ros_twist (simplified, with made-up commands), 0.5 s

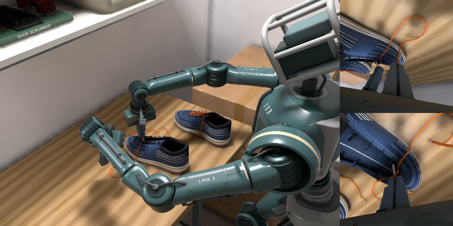R 589 16 104, 7 -7 -99, 64 77 -1, 2. L 604 154 144, 6 -60 -80, 97 22 -10, 2. Base. Camera 24 884 919, 37 -73 -57, -90 -43 -3

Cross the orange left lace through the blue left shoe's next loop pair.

right_twist: {linear: {x: -0.014, y: 0.001, z: -0.006}, angular: {x: 0.04, y: 0.06, z: 0.00}}
right_gripper: {position: 0.000}
left_twist: {linear: {x: 0.000, y: 0.000, z: 0.000}, angular: {x: 0.00, y: 0.00, z: 0.00}}
left_gripper: {position: 0.000}
cmd_vel: {linear: {x: 0.000, y: 0.000}, angular: {z: 0.000}}
